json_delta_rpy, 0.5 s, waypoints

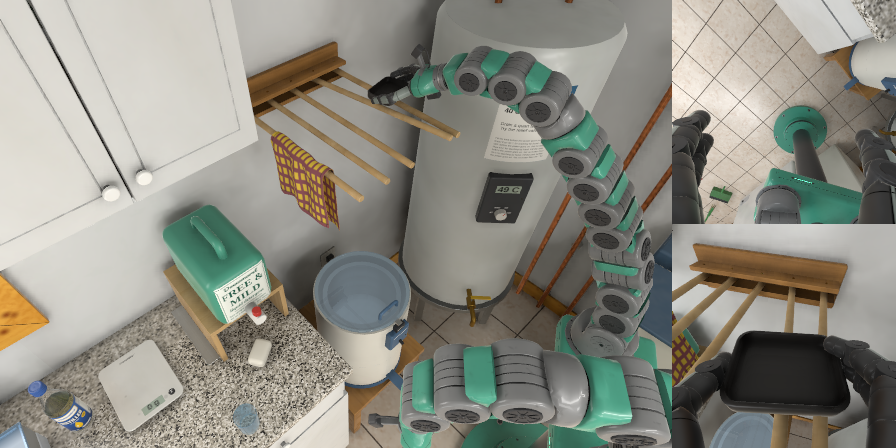R 780 -325 1488, 86 -23 -46, -21 -97 10, 88, tips 0 -55 146, 12 44 147, -12 57 146. L 500 350 1156, 0 0 -100, 29 -96 0, 126, tips 0 75 145, 12 -74 147, -12 -74 147. Camera 518 619 2062, 27 -61 -74, -92 -38 -3

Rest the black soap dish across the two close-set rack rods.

{"right": {"position": {"x": 0.1, "y": -14.9, "z": -6.5}, "rotation": {"roll": 0.3, "pitch": 0.5, "yaw": -0.2}, "grip": 0.58, "thumb": {"thumb_x": 0.0, "thumb_y": 9.6, "thumb_z": 0.5}, "index": {"index_x": 0.0, "index_y": -0.3, "index_z": 0.0}, "middle": {"middle_x": 0.0, "middle_y": -16.1, "middle_z": 0.4}}, "left": {"position": {"x": -0.2, "y": 0.0, "z": 0.0}}}
